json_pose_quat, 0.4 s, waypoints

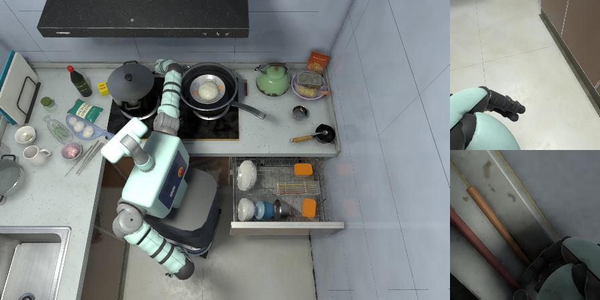R 311 -775 802, -17 -2 -99, 21 -98 -2, 2, tips 14 29 90, 15 51 92, 6 36 60. L -61 328 580, 61 -11 -78, 41 -80 43, 81, tips 13 10 103, 18 -89 104, 3 -89 105. Base. Camera -409 353 2390, 13 -40 -91, -95 -31 0
{"right": {"position": [0.311, -0.775, 0.802], "rotation": [0.000, 0.991, 0.105, -0.085], "gripper": 0.002, "thumb": [0.014, 0.029, 0.090], "index": [0.015, 0.051, 0.092], "middle": [0.006, 0.036, 0.060]}, "left": {"position": [-0.061, 0.328, 0.580], "rotation": [0.149, 0.902, 0.277, 0.295], "gripper": 0.081, "thumb": [0.013, 0.010, 0.103], "index": [0.018, -0.089, 0.104], "middle": [0.003, -0.089, 0.105]}, "base": [0.000, 0.000, 0.000]}

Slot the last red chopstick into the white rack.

{"right": {"position": [0.364, -0.759, 0.812], "rotation": [-0.038, 0.985, 0.150, 0.073], "gripper": 0.001, "thumb": [0.014, 0.028, 0.091], "index": [0.014, 0.051, 0.091], "middle": [0.005, 0.036, 0.062]}}
